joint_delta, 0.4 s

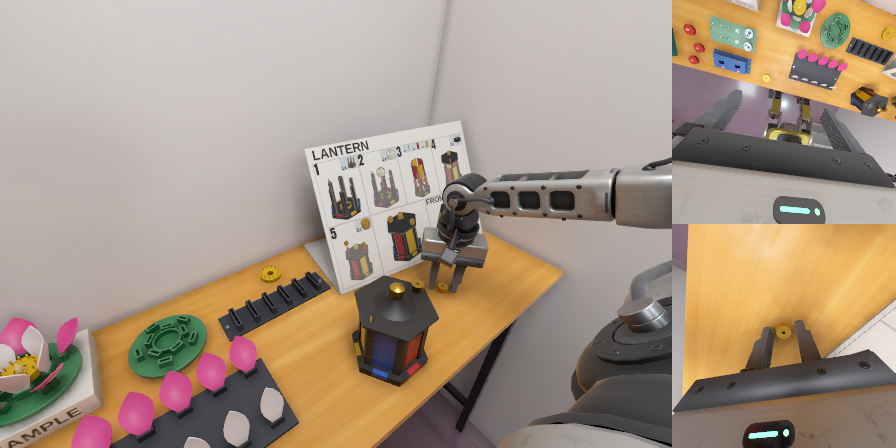R joints 31 90 -53 93 -91 68 56, 337 -524 21, 0 0 -100, 80 61 0, 32. L joints 153 22 -123 74 -35 104 -138, 400 140 469, 0 0 -100, 0 -100 0, 110. Torso joints 370. Base. Camera 109 -56 483, 65 -52 -55, -63 -78 0

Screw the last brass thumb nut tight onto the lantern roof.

R499500500500499499500468 L500500500500500501500500 B500500500
